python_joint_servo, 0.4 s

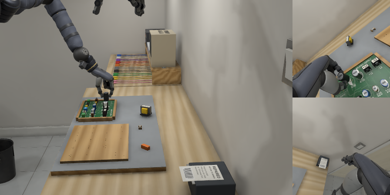R joints 104 12 -74 82 -114 96 -115, 591 12 528, 0 0 -100, 100 0 0, 96, tips 15 -12 123, 21 106 124, 4 106 125, -13 107 122, -28 104 102. L joints 40 100 -100 105 -20 -17 123, 304 562 93, 0 0 -100, -95 -31 0, 11, tips 15 -29 124, 15 -64 126, 7 -44 64, -10 -42 57, -22 -41 52. Torso joints 832. Camera 878 -752 585, -26 91 -34, 96 27 -2
right.servo_j([1.808, 0.213, -1.298, 1.432, -1.992, 1.682, -2.002])
right.gripper.move(0.096)
right.move_thumb(0.015, -0.012, 0.123)
right.move_index(0.021, 0.106, 0.124)
right.move_middle(0.004, 0.106, 0.125)
right.move_ring(-0.013, 0.107, 0.122)
right.move_little(-0.028, 0.104, 0.102)
left.servo_j([0.696, 1.737, -1.746, 1.830, -0.346, -0.299, 2.147])
left.gripper.move(0.011)
left.move_thumb(0.015, -0.029, 0.124)
left.move_index(0.015, -0.064, 0.126)
left.move_middle(0.007, -0.044, 0.064)
left.move_ring(-0.010, -0.042, 0.057)
left.move_little(-0.022, -0.041, 0.052)
torso.move(0.832)

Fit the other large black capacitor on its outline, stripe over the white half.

right.servo_j([1.808, 0.215, -1.298, 1.433, -1.992, 1.682, -2.002])
left.servo_j([0.729, 1.674, -1.821, 1.774, -0.464, -0.325, 2.269])
left.gripper.move(0.000)
left.move_thumb(0.015, -0.036, 0.123)
left.move_index(0.016, -0.057, 0.124)
left.move_ring(-0.011, -0.042, 0.057)
left.move_little(-0.021, -0.041, 0.052)
